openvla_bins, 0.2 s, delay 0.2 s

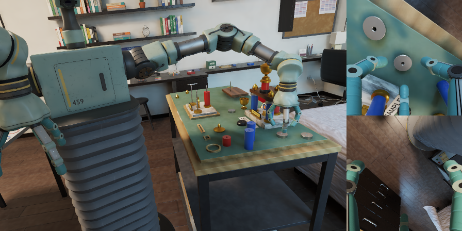R -297 98 460, 10 92 37, 89 -25 39, 142, tips 0 -82 147, 71 41 147, -71 41 147. L 453 40 841, 10 92 37, -37 38 -85, 66, tips 0 41 147, 36 -21 147, -35 -20 147. Base. Camera 463, -10 -92 -37

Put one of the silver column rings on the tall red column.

128 128 128 128 128 128 255 128 128 128 128 128 128 128 128 128 129 139 133 128 128 128 101 128 126 128 126 130 128 130 129 128 128 128 128
